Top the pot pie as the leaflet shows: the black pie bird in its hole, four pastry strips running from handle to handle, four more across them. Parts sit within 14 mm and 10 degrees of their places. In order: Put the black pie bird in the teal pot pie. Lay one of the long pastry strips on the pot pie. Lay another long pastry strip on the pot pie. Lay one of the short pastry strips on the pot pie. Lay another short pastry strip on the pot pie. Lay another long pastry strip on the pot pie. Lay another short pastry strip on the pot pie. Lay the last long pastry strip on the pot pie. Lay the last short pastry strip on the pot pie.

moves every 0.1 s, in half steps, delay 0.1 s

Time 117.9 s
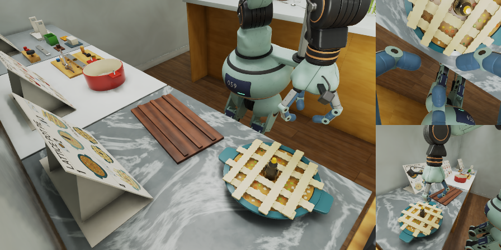C540 R564593365500600500424500565044t500470633i526515633m474515633e560502446

hold
hold
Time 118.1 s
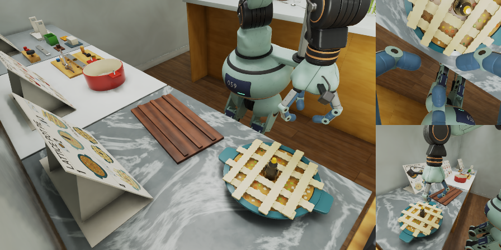C540 R564593365500600500424500565044t500470633i526515633m474515633e560502446

done
